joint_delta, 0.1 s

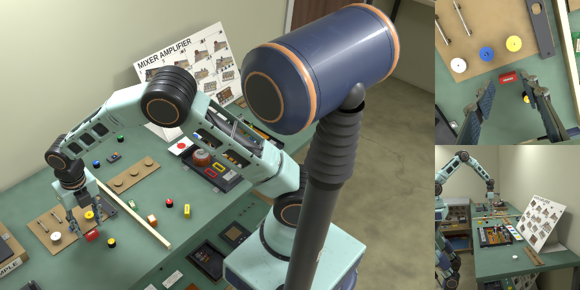R joints -36 44 -5 90 4 47 34, 495 292 912, 0 -1 -100, -9 -100 1, 50. Torso joints 397. Base. Camera -273 573 1904, 51 -53 -68, -72 -70 1

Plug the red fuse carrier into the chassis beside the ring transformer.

R503511503509501475493500 B500500500
